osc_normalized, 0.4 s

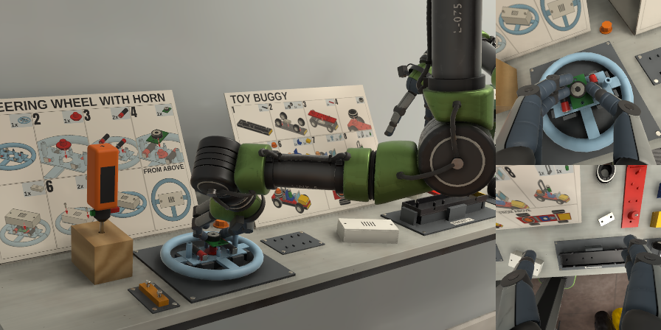R 618 -139 193, 14 5 -99, 30 -95 0, 126, tips 0 -75 146, 12 74 147, -12 74 147. L 383 397 63, 71 9 -70, -7 -98 -20, 20, tips 0 20 145, 12 -16 146, -12 -19 146. Base. Camera -691 721 524, 90 -32 -28, -31 -95 7

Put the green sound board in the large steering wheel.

[0.000, 0.000, 0.000, 0.000, 0.000, 0.000, -1.00, 0.000, 0.000, 0.000, 0.000, 0.000, 0.000, 0.000, 0.000, 0.000, -0.001, -0.001, -0.054, 0.000, 0.000, 0.000, 0.93, 0.000, 0.000, 0.000, 0.000, 0.000, 0.000, 0.000, 0.000, 0.000, 0.000, 0.000, 0.000]
